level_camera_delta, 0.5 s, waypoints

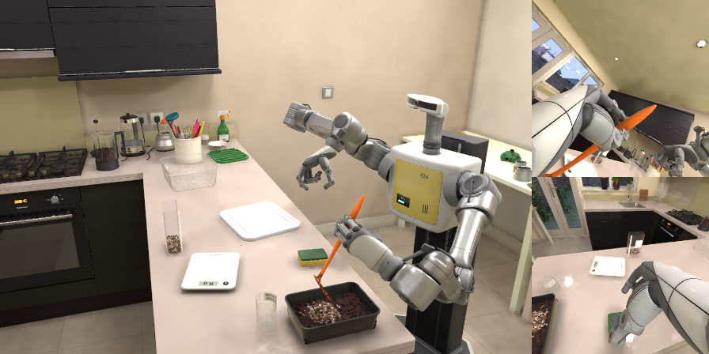R 156 520 1319, 1 88 -48, -95 17 28, 30, tips 14 19 122, 16 83 123, 7 47 80, -11 43 71. L 208 489 1008, -23 -7 97, 81 55 23, 8, tips 16 -37 133, 23 -61 135, 6 -61 134, -12 -59 131. Base. Camera 791, -1 34 94, 100 2 0

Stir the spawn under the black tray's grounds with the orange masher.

R500500499500500500501t500499499i500500500m500500500r500500499 L509563504498502501492t494464483i498524488m500509496r500505498 B500500500
